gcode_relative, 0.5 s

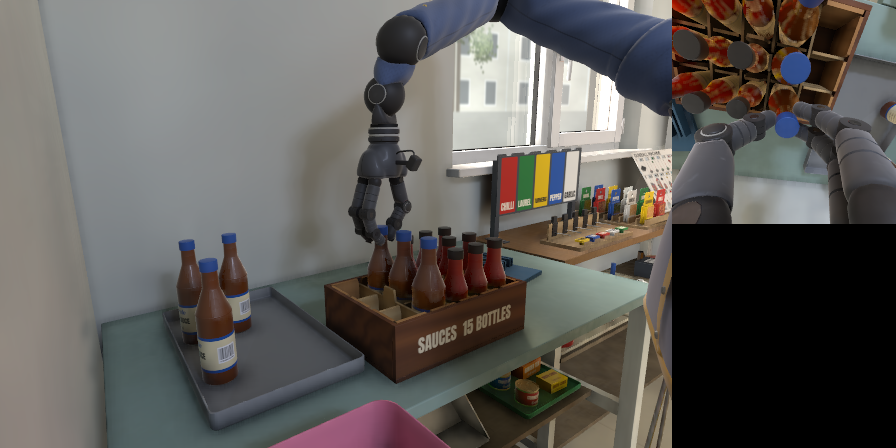R 600 -112 199, 3 2 -100, 34 94 3, 19, tips 0 -21 175, 15 21 177, -15 21 177. Base. Camera 261 600 387, 52 -83 -21, -85 -52 -4

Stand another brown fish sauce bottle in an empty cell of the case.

G91 G1 X0.8 Y-0.2 Z-0.5 A0.0 B0.0 C0.0 S33.2
M100 (thumb) 0.0 -5.7 1.3
M100 (index) 0.0 4.3 1.0
M100 (middle) 0.0 3.7 0.5
